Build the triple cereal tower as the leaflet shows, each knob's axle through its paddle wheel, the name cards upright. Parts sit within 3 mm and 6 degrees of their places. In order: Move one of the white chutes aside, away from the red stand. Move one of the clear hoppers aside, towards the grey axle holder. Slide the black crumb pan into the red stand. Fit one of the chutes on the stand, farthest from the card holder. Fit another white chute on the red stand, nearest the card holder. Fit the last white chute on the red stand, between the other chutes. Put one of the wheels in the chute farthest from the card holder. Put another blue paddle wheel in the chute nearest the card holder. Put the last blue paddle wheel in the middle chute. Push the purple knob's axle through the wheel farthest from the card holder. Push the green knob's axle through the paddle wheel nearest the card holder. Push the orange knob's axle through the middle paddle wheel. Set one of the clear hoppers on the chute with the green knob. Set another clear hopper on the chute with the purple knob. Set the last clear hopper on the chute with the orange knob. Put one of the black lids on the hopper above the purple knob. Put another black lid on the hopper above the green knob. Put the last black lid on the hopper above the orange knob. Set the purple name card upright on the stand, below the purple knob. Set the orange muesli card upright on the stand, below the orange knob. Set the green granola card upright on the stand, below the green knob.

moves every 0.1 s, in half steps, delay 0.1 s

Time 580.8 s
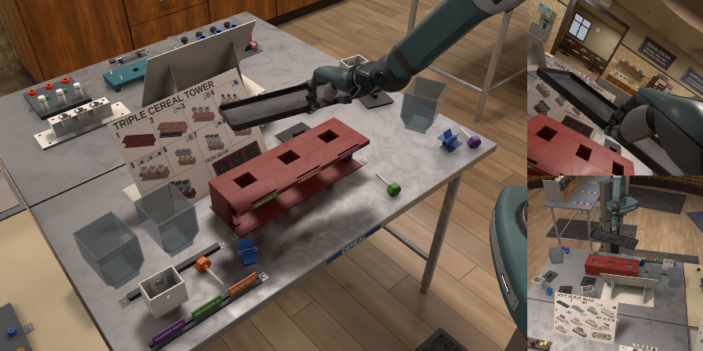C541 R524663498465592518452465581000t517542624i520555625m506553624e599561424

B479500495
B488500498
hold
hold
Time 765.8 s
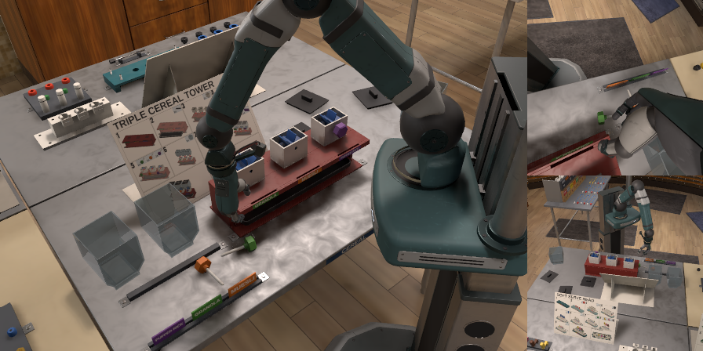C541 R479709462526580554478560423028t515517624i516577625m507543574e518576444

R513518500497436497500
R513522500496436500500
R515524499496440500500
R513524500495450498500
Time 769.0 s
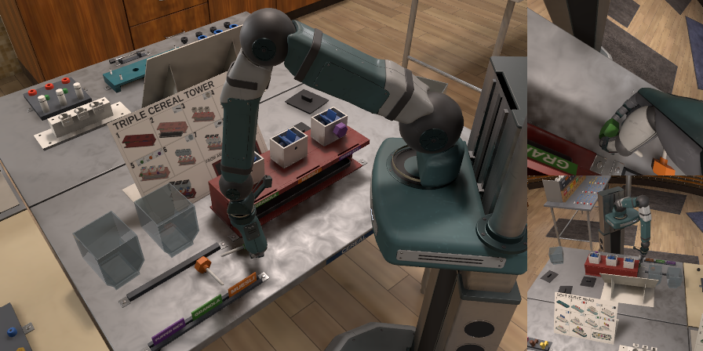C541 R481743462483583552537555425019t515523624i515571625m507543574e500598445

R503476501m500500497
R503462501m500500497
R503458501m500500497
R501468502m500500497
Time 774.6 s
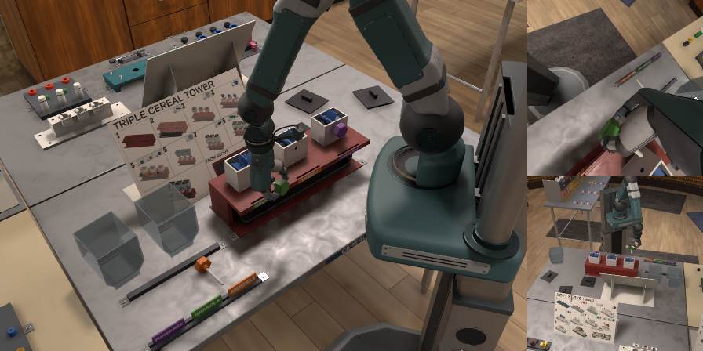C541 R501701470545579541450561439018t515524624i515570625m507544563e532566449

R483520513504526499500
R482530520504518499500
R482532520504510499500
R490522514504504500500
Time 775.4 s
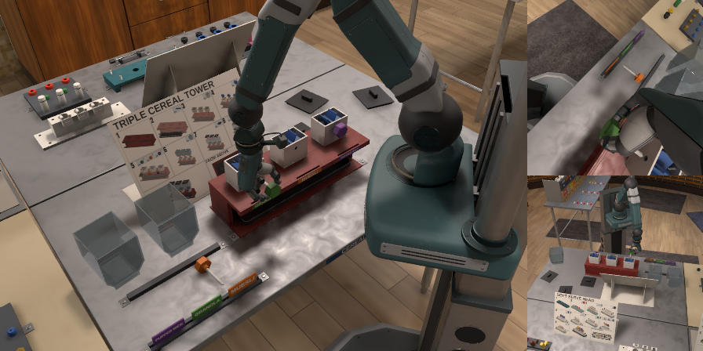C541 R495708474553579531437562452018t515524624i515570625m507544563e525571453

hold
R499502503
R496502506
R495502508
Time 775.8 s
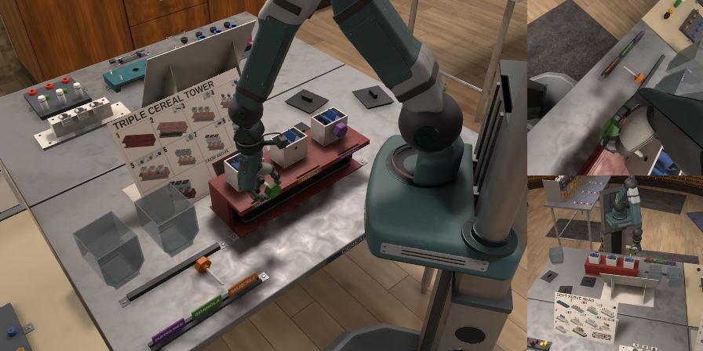C541 R495708474553579531437561452018t515524624i515570625m507544563e525571453

R493502509
R493502509
R495502508
hold
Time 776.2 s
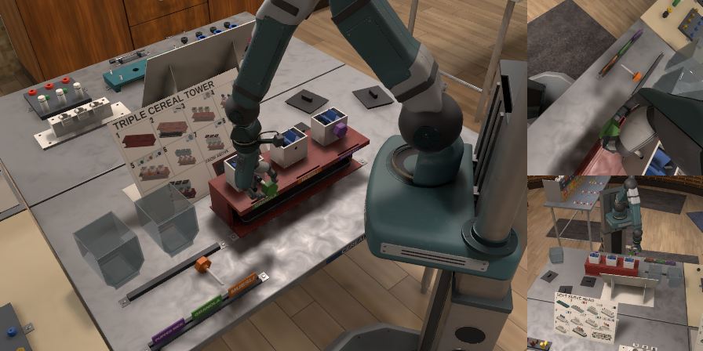C541 R493708476553579531437561452018t515524624i515570625m507544563e524572454

hold
hold
hold
R498500505
R494500513
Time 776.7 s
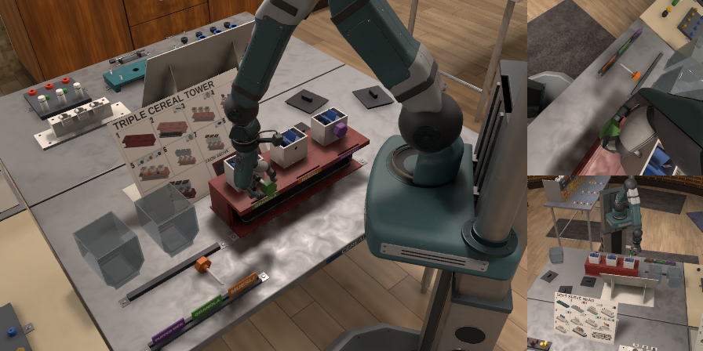C541 R493708477553579531437561452018t515524624i514570625m507544563e524572454

R490502519
R486502520
R486502520
R484500521
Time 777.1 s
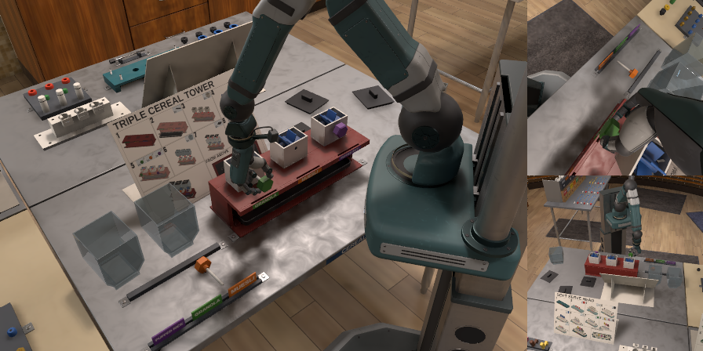C541 R490708481553579531437561452018t515524624i514570625m507544563e523573456

R487500522
R485500523
R486502520
R489502517
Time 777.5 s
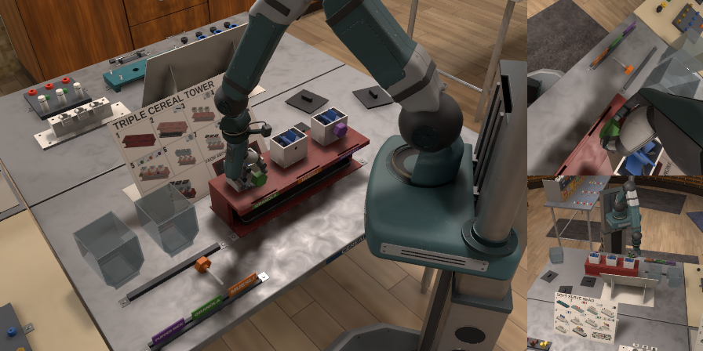C541 R486708485553579531437561452018t515524624i514570625m507544563e522575458

R490502514
R492500514504500499500
R495500508
hold
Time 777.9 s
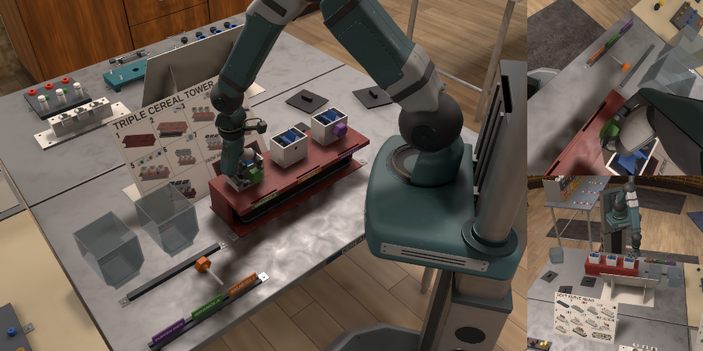C541 R484708488553579531437561452018t515524624i514570625m507544563e521576460

R502502499
hold
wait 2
Rt501509498i502491498
Rt501500500i500499500
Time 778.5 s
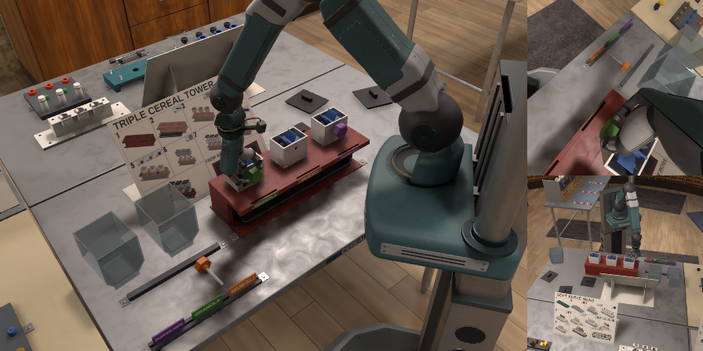C541 R484708488553579531437561452018t515524624i514570625m507544563e521576460

Rt500498500i500502500
Rt500496500i500504500
Ri500504500
hold
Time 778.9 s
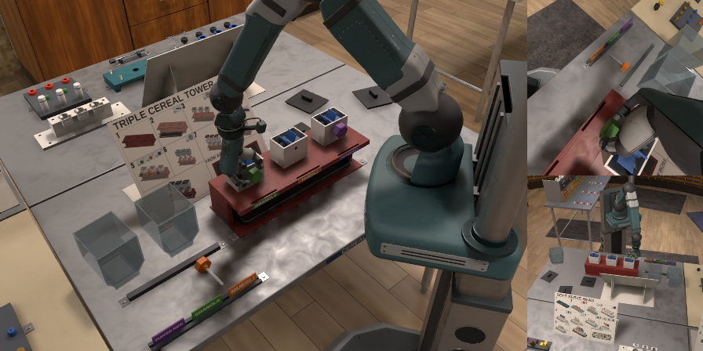C541 R484708488553579531437561452023t516521624i515573625m507544563e521576460

Ri500501500
hold
R506500493504498499500
R514496480504496499500
R520482473504496499500t500499500m500500501
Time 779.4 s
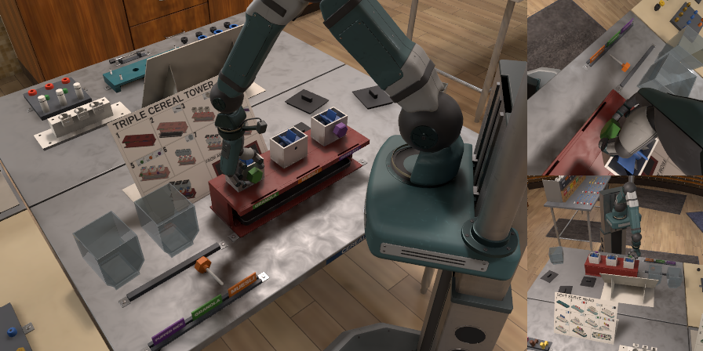C541 R485708488553579531437561452025t516520624i515575625m507544563e521576460

R519460476504496499500t500498500m500499505
R517442481i500501500m500500506
R514432486503498497500m500500506
R510444492503498497500m500500506
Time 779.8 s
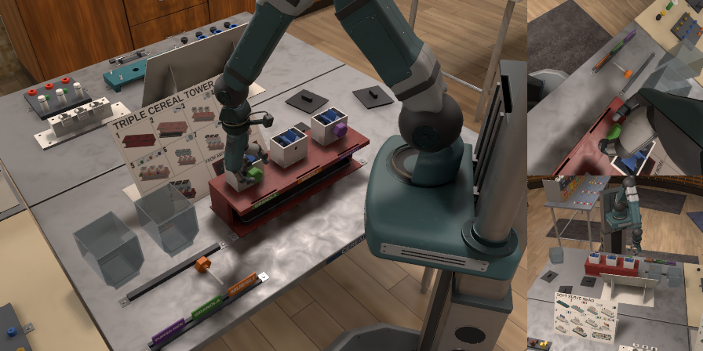C541 R488698483552579533438561450026t515518624i515576625m507544568e527570455

R507470495
Rm499500503
hold
R502502499504500499500m500500501
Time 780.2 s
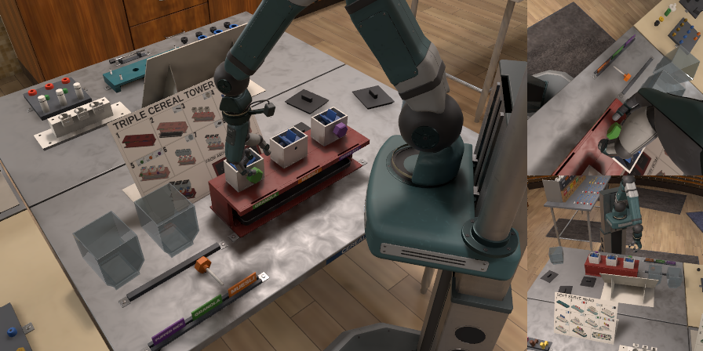C541 R489693482552579533439561449027t515518624i515576625m506543573e532566453

hold
hold
hold
R478514476504496500500t500499500
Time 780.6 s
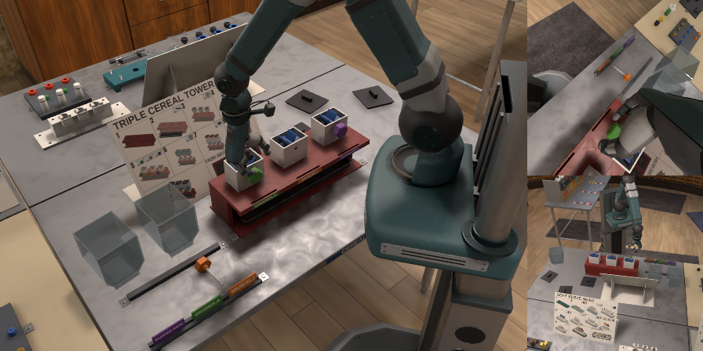C541 R489693482552579533439561450027t515518624i515576625m506543574e532566453

R452526451505492502500
R428540426506490504500
R418546417507488506500
R414550412507490508500
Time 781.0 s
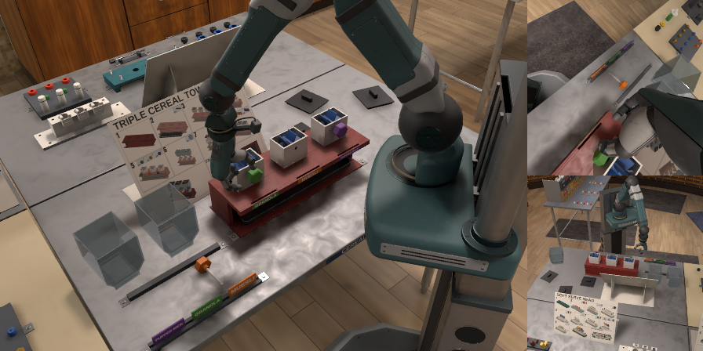C541 R478698472548580536440560447028t515517624i515576625m506543574e526570450

R412550411508492510500
R411552409506494511500
R413554408505496509500
R425554417505498509500
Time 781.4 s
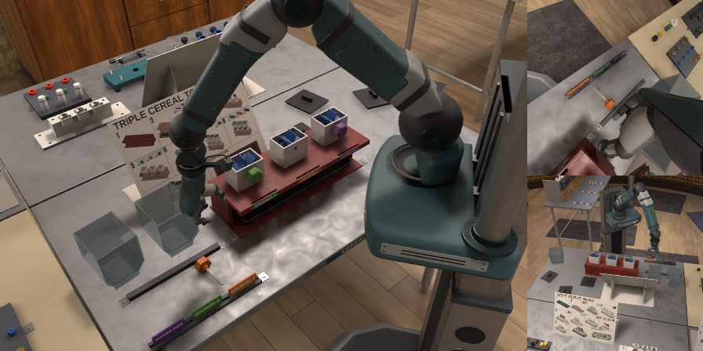C541 R459708455541582540440557444028t515517624i515576625m506543574e513579442

R436554430505498509500
R459560453
R481562473
R496544484
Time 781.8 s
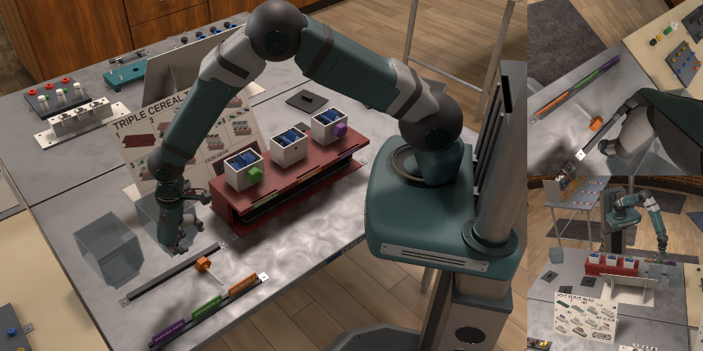C541 R448720444538583540439555443028t515517624i515576625m506543574e503591436

hold
hold
hold
hold
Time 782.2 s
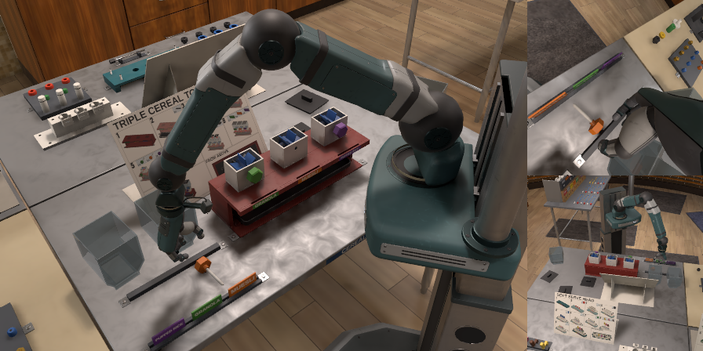C541 R448723444537584540438555443028t515517624i515576625m506543574e500595435

hold
R502528493
R502556495
R502572495
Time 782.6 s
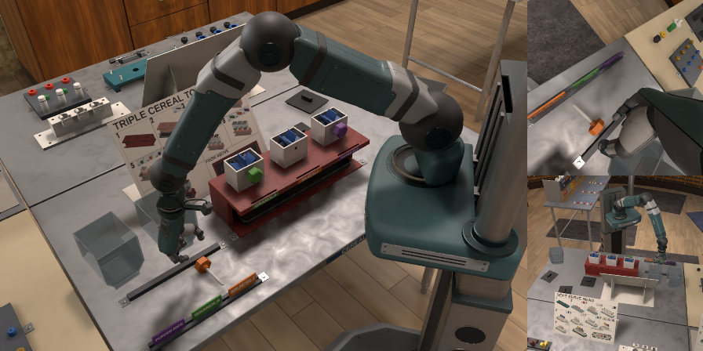C541 R448727444537584540438555443028t515517624i515576625m506543574e500596435

R504570494
R508558497504502500500
R508542499
R510530498504502500500
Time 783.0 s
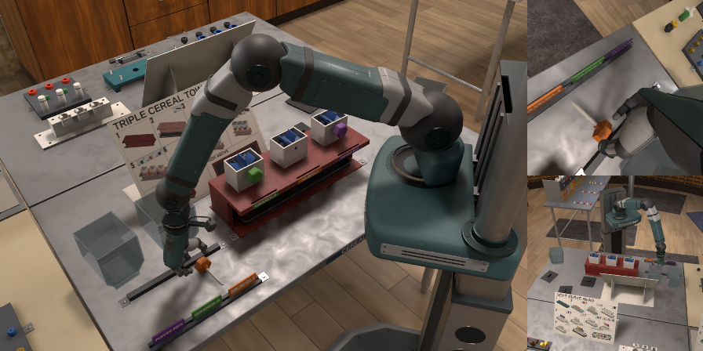C541 R448739445538584540438555444028t515517624i515576625m506543574e495606436

R510524498
R509516495506502500500
hold
Rt500500501i501503501
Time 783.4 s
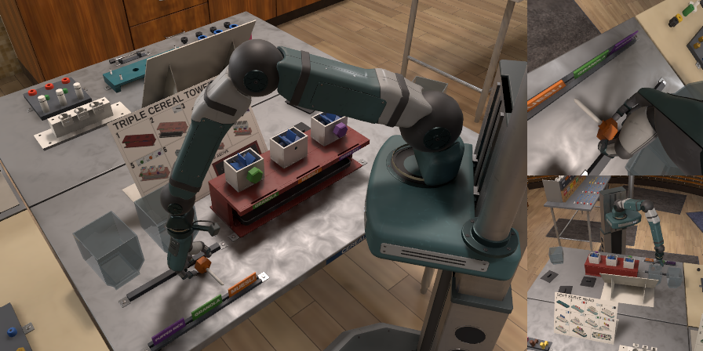C541 R450743446538584539437555444027t515517624i515574625m506543574e494608437

hold
Rt500506501i501496501
R504504492t500503500i500498500
Rt500507499i500494499m500500499
Rt501514497i501487497m500500497
Rt501520495i502481495
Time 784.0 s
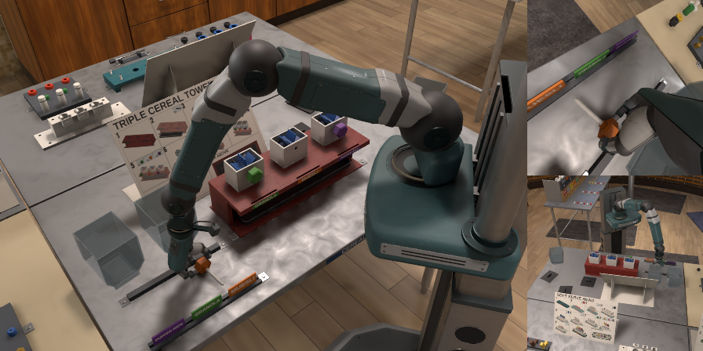C541 R450744446538584539437555444021t515521625i515571625m506543574e494609437

Rt501519495m500500497
R501498491i502482495m500500497
R501480491m500500497
R501458491i503481495m500500497
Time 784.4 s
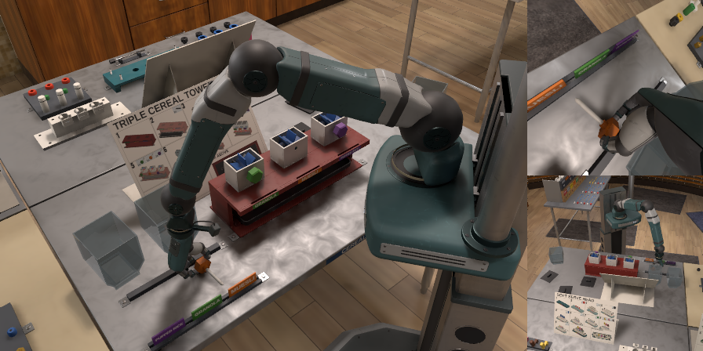C541 R450743446538584539437555444018t515524624i515569625m507544570e494609437

R501442491504502500500
R500438494504504500500m500500497
R499436498504514499500
R500436504504526499500m500500497
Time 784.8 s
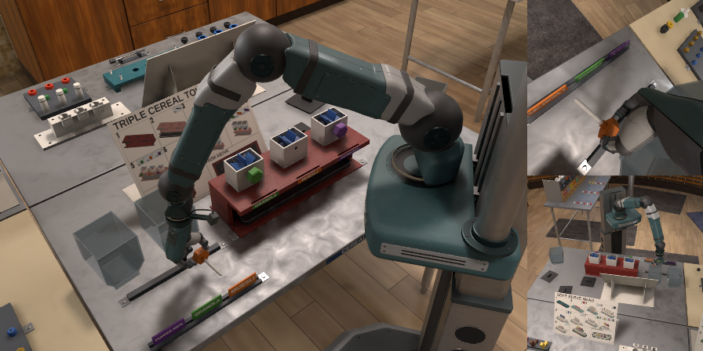C541 R450733446538584539437554445018t515524624i516569625m507544567e497600437

R499438509504534499500
R500440511503538497500
R499440509503538497500m500501499
R499438509503538497500
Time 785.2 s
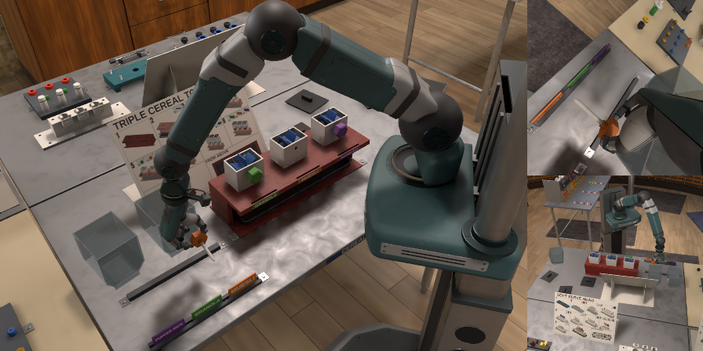C541 R450720449546584529427554459018t515524624i516569625m507544564e503592439

R500440511503538497500
R500442513503538497500
R499444513504536499500
R500444511504536499500
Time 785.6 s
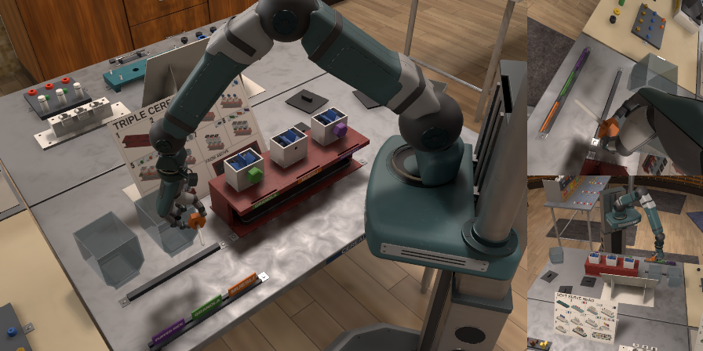C541 R450707452554583514419555479018t515524624i516569625m507545563e508584442

R502450510503532497500
R500462506503524497500
R498480501504514499500
hold
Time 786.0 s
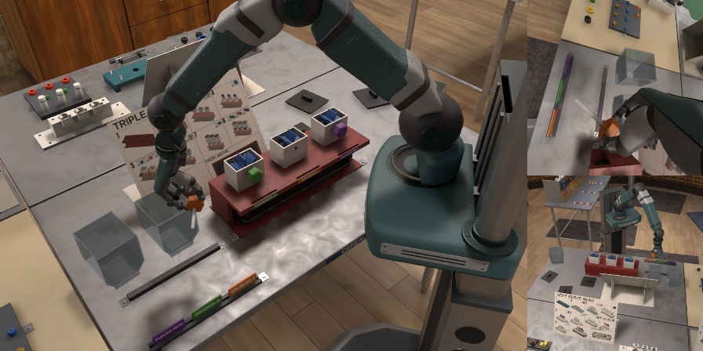C541 R450697455556583501417556497018t515524624i516569625m507545563e513579443

R502500493
hold
Rt503518496
hold
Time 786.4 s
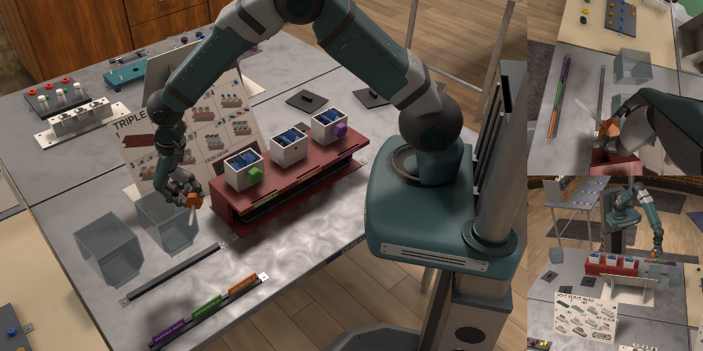C541 R450696456556583499417556499018t515524624i516569625m507545563e513579443

B497500497
B487500490
B474501479
R506498493 B460501469
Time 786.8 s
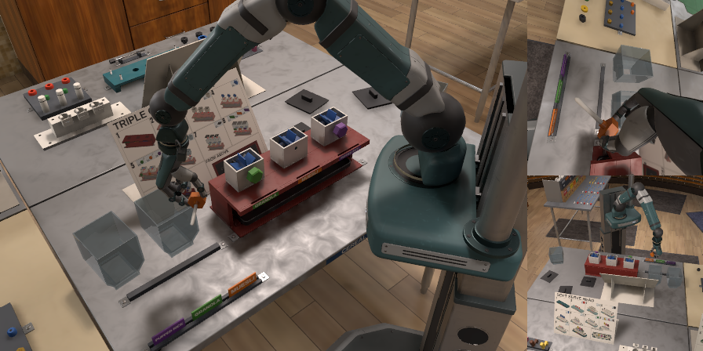C541 R453696458556583498417556500018t516523624i516569625m507545563e515579444

R506498493 B449502463
B442502457
R502502493 B437503451
B436503450
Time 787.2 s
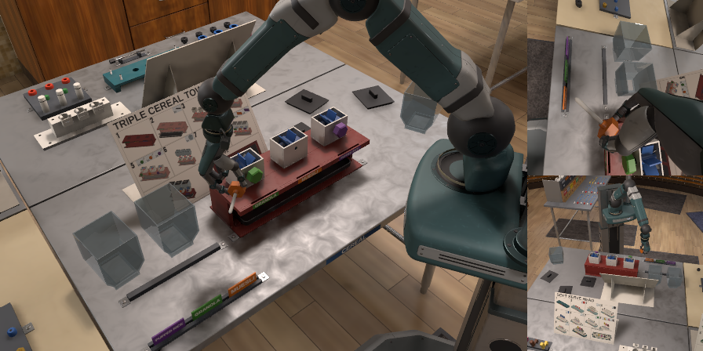C541 R478696466555583492418556510018t516523624i516569625m507545563e536579445

B435503451
B442502457
B451502461
R509500518498500501500 B464501470
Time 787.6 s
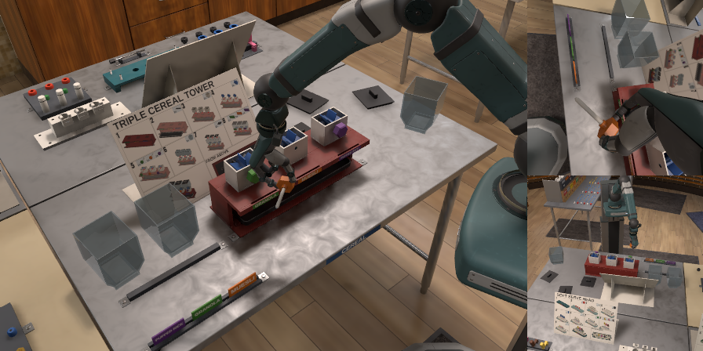C541 R506697470555582486421557522018t516523624i516569625m507545563e561581446

R502496495 B477500481
R488504485 B490500494
hold
hold
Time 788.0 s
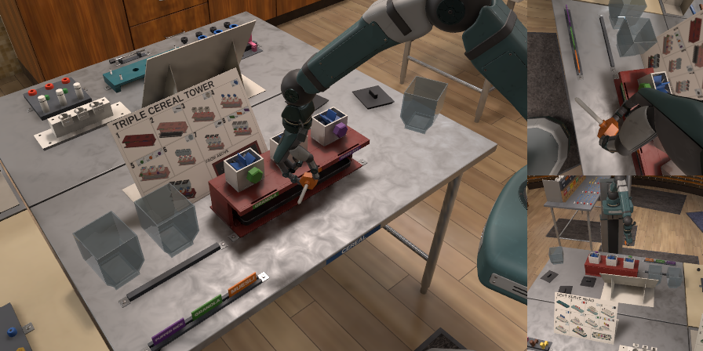C541 R516696471554583484421556526018t516523624i516569625m507545563e572581444

hold
hold
hold
hold
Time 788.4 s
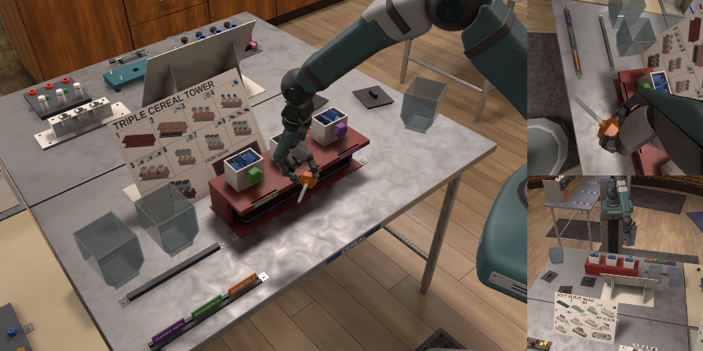C541 R516696471554583484421556526018t516523624i516569625m507545563e572581444

hold
hold
Rt501518495
hold
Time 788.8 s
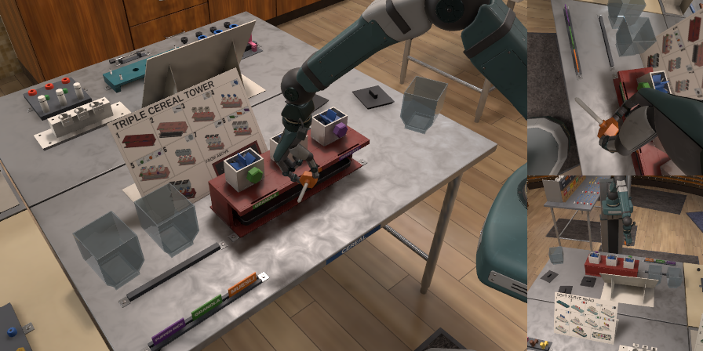C541 R516696472554583484421556526018t516523624i516569625m507545563e572581444

R503502503500508500500
R505502507500518500500
R509504514497532499500
R513506519497542499500
